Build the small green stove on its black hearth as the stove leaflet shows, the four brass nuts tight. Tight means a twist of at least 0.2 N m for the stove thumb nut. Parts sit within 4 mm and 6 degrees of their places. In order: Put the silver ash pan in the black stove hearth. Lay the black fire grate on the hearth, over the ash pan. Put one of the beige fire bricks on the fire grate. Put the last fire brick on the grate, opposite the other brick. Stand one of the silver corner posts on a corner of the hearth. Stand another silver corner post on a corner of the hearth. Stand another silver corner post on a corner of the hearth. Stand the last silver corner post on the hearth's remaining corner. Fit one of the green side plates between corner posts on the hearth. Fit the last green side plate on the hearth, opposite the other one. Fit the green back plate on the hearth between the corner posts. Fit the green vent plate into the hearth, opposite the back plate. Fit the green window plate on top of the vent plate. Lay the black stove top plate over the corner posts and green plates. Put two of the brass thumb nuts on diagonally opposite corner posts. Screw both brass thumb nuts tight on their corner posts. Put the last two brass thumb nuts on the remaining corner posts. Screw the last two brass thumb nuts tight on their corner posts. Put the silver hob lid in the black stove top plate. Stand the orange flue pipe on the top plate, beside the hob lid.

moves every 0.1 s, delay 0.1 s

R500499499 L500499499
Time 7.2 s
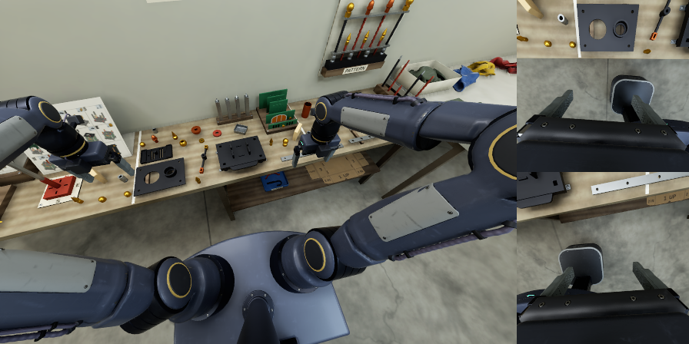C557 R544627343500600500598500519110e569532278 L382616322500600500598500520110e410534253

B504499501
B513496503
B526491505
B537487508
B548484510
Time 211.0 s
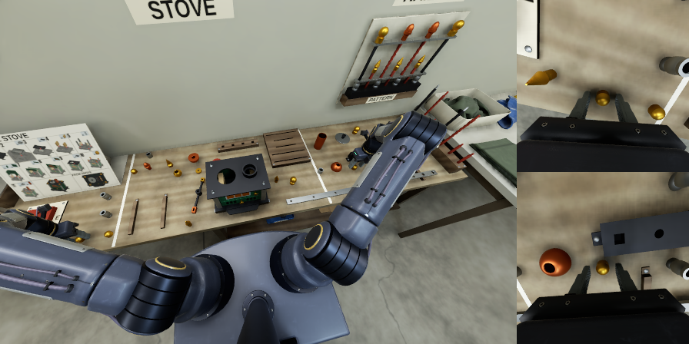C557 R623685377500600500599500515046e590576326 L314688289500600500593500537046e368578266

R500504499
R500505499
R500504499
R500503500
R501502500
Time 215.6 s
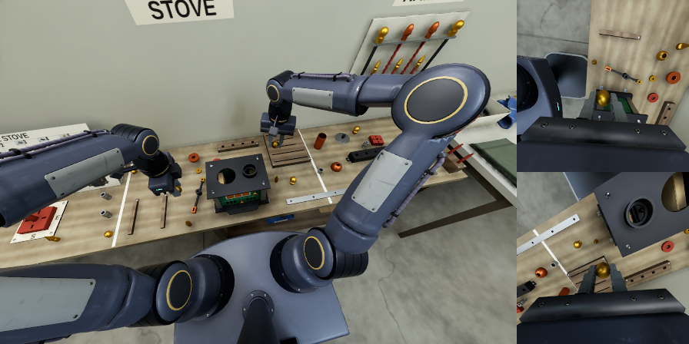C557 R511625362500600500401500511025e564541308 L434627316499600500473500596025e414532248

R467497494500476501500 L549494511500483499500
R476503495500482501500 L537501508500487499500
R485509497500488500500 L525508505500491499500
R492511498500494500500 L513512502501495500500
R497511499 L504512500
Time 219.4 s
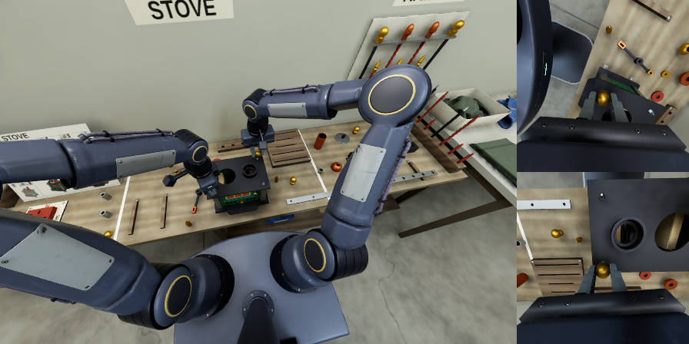C557 R497638360500600501403500474025e556547319 L456639321500600500450500587025e418534269

R500504499 L500505499
R500504499 L500504499
R500505499 L500504499
R501504499 L500503499
R501503499
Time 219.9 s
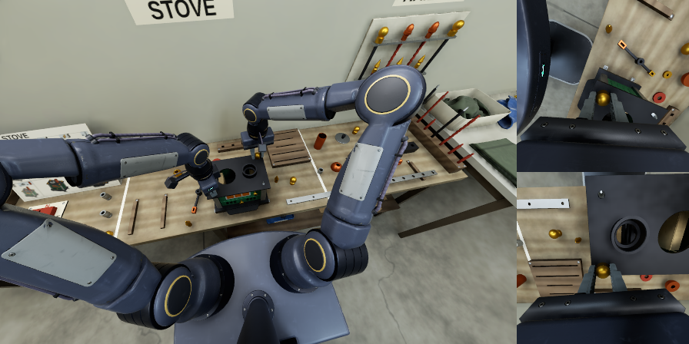C557 R497641360500600501403500474025e556548321 L456641321500600500450500587025e418535271

R500498499 L500499499
hold
hold
hold
hold
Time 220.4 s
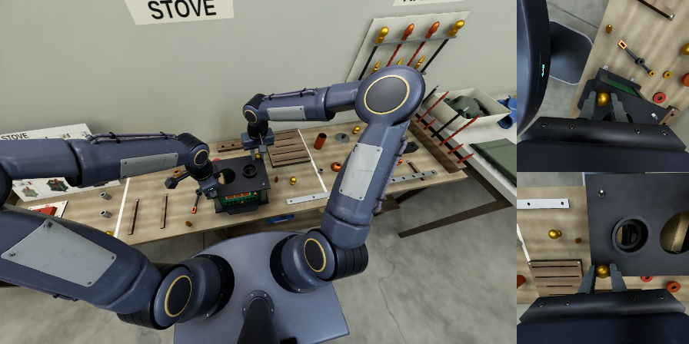C557 R497641360500600501403500474025e556548321 L456641321500600500450500587025e418535271

hold
hold
R500501499
R500502499
R500502499
R500501499
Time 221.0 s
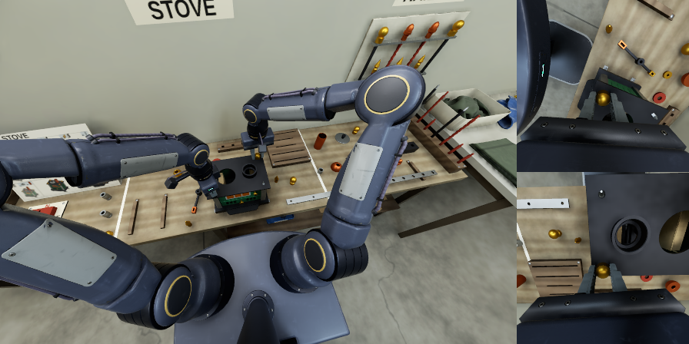C557 R497641360500600501403500474025e556548321 L456641321500600500450500587025e418535271

hold
hold
R500500499500524500500 L500499499500525500500
R500499499500549500500 L501500499500549500500
R500499499500559500500 L500500499500558500500
R500499499500559500500 L500500500500559500500
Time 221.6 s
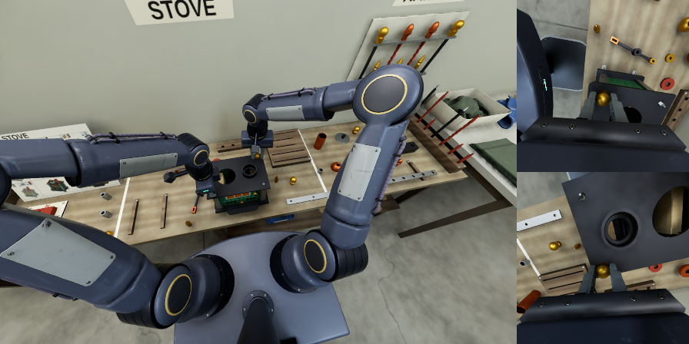C557 R496641360500600500400500509025e553547320 L456641321500600500483500599025e417535272

R500499499500559500500 L500500500500560500500
R500499499500559500500 L500500500500559500500e489507506
R500499499500560499500 L500500499500560500500
R500499499500559499500 L500500500500559500500
R501499499500559500500 L500500500500560500500
